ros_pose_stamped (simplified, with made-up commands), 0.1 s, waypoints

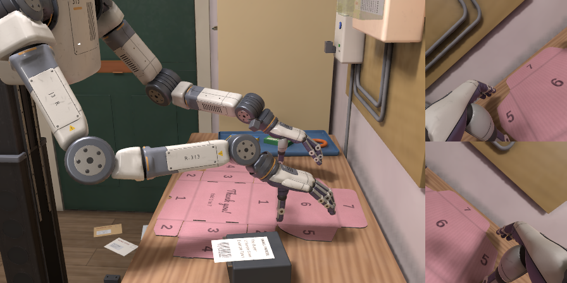R 677 -157 827, 24 2 -97, 97 8 24, 96, tips 15 -12 123, 21 106 124, 4 106 125, -13 107 122, -28 104 102. L 689 130 829, 25 -3 -97, -96 9 -25, 96, tips 15 12 123, 21 -106 124, 4 -106 125, -13 -107 122, -28 -104 102. Base. Camera 564 -1086 1331, -10 94 -34, 99 10 -2
right_pose: {position: {x: 0.6766, y: -0.1574, z: 0.8268}, orientation: {x: 0.671, y: 0.731, z: 0.090, w: 0.084}}
right_gripper: {position: 0.0960}
right_thumb: {thumb_x: 0.0150, thumb_y: -0.0121, thumb_z: 0.1231}
right_index: {index_x: 0.0211, index_y: 0.1057, index_z: 0.1242}
right_middle: {middle_x: 0.0040, middle_y: 0.1064, middle_z: 0.1253}
right_ring: {ring_x: -0.0125, ring_y: 0.1067, ring_z: 0.1216}
right_little: {little_x: -0.0281, little_y: 0.1044, little_z: 0.1022}
left_pose: {position: {x: 0.6892, y: 0.1295, z: 0.8285}, orientation: {x: -0.667, y: 0.734, z: -0.094, w: 0.084}}
left_gripper: {position: 0.0960}
left_thumb: {thumb_x: 0.0150, thumb_y: 0.0120, thumb_z: 0.1231}
left_index: {index_x: 0.0211, index_y: -0.1057, index_z: 0.1242}
left_middle: {middle_x: 0.0040, middle_y: -0.1062, middle_z: 0.1253}
left_ring: {ring_x: -0.0126, ring_y: -0.1069, ring_z: 0.1215}
left_little: {little_x: -0.0281, little_y: -0.1044, little_z: 0.1022}
base: {forward: 0.0000, left: 0.0000, turn_left: 0.000}

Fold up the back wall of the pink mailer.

right_pose: {position: {x: 0.6756, y: -0.1578, z: 0.8091}, orientation: {x: 0.667, y: 0.734, z: 0.093, w: 0.088}}
right_thumb: {thumb_x: 0.0149, thumb_y: -0.0120, thumb_z: 0.1231}
right_ring: {ring_x: -0.0126, ring_y: 0.1067, ring_z: 0.1216}
right_little: {little_x: -0.0281, little_y: 0.1043, little_z: 0.1022}
left_pose: {position: {x: 0.6881, y: 0.1294, z: 0.8112}, orientation: {x: -0.667, y: 0.734, z: -0.094, w: 0.084}}
base: {forward: 0.0000, left: 0.0003, turn_left: 0.000}
